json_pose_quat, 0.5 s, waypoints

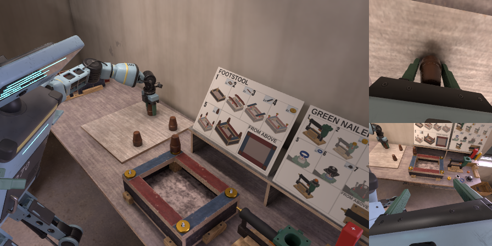R 293 -303 464, 59 59 -56, 80 -53 28, 110. L 401 721 34, 0 0 -100, 68 -74 0, 54. Base. Camera 725 -757 923, -7 84 -54, 100 8 -1
{"right": {"position": [0.293, -0.303, 0.464], "rotation": [0.102, -0.745, -0.474, -0.458], "gripper": 0.110}, "left": {"position": [0.401, 0.721, 0.034], "rotation": [0.001, -0.932, -0.363, -0.001], "gripper": 0.054}, "base": [0.000, 0.000, 0.000]}

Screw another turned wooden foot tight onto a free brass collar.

{"right": {"position": [0.292, -0.303, 0.464], "rotation": [0.102, -0.745, -0.474, -0.457]}, "left": {"position": [0.402, 0.713, 0.056], "gripper": 0.037}, "base": [0.000, 0.000, 0.001]}
